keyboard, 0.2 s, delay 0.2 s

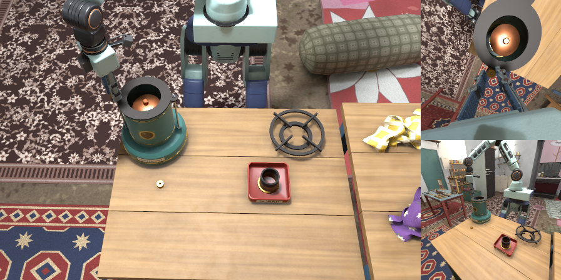R -304 869 692, 0 100 1, 62 1 -78, 27. Base. Camera 1134, -2 86 52, 100 3 0

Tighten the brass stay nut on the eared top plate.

> x26
